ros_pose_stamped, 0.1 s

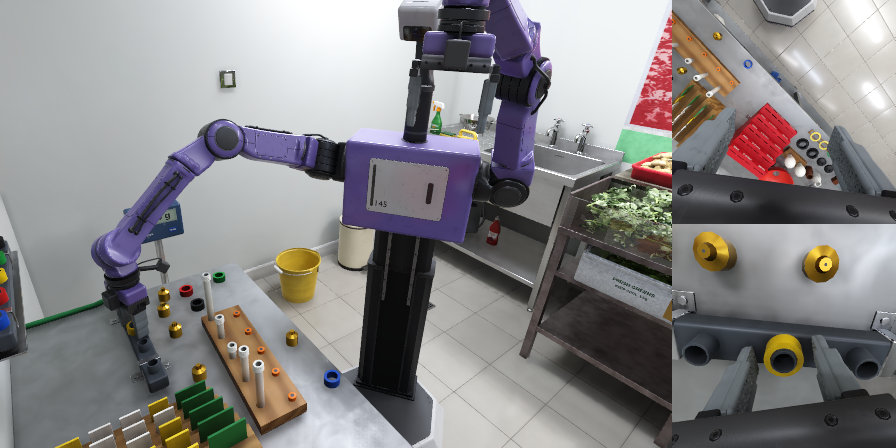R 525 -558 51, 0 0 -100, 34 94 0, 56. L 460 73 581, 0 0 -100, 0 100 0, 94. Base. Camera 1106 76 704, -87 -23 -44, -28 96 4
right_pose: {position: {x: 0.5249, y: -0.5577, z: 0.0508}, orientation: {x: 0.175, y: 0.985, z: 0.001, w: 0.000}}
right_gripper: {position: 0.0557}
left_pose: {position: {x: 0.4600, y: 0.0731, z: 0.5810}, orientation: {x: 0.000, y: -1.000, z: 0.000, w: 0.000}}
left_gripper: {position: 0.0940}
base: {forward: 0.0000, left: 0.0000, turn_left: 0.000}

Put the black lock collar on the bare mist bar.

right_pose: {position: {x: 0.5148, y: -0.5544, z: 0.0696}, orientation: {x: 0.175, y: 0.985, z: 0.001, w: 0.000}}
left_pose: {position: {x: 0.4595, y: 0.0737, z: 0.5812}, orientation: {x: 0.000, y: -1.000, z: 0.000, w: 0.000}}
